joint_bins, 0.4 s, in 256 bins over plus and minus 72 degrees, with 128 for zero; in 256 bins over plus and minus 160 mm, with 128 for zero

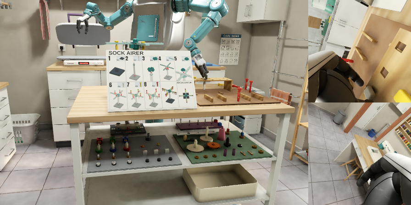R joints -15 64 30 128 61 -77 23, 377 -421 1234, 5 0 -100, 100 0 5, 27, tips 15 18 124, 15 76 125, 6 44 75. L joints 65 80 -123 113 18 -75 111, 227 536 985, -31 28 -91, -67 -74 0, 18, tips 15 -24 125, 15 -70 126, 7 -43 74. Torso joints 536. Base. Camera 1550 1126 1208, -78 -57 -27, -59 80 2

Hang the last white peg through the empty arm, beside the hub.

128 128 128 128 128 128 128 71 128 128 128 128 128 128 128 128 128 126 126 128 125 128 129 130 43 128 126 128 128 130 128 128 128 128 128 128 128 128
